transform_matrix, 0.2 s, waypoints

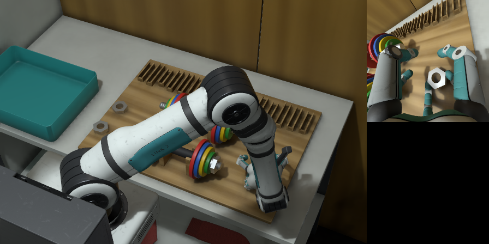R 531 -236 66, 77 39 -50, -45 -22 -86, 84, tips 0 -46 147, 43 -14 146, 30 43 148, -30 43 148, -43 -14 146. Base. Camera -482 -537 1354, 60 33 -73, 45 -89 -3
matrix: 0.447 -0.453 0.771 0.531 -0.894 -0.221 0.389 -0.236 -0.006 -0.863 -0.504 0.066; gripper: 0.084; thumb: 0.000 -0.046 0.147; index: 0.043 -0.014 0.146; middle: 0.030 0.043 0.148; ring: -0.030 0.043 0.148; little: -0.043 -0.014 0.146
base: 0.000 0.000 0.000

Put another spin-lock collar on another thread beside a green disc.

matrix: 0.431 -0.469 0.771 0.533 -0.901 -0.182 0.393 -0.235 -0.044 -0.864 -0.501 0.075; gripper: 0.069; index: 0.044 -0.014 0.146; middle: 0.023 0.040 0.147; ring: -0.023 0.040 0.147; little: -0.044 -0.014 0.146
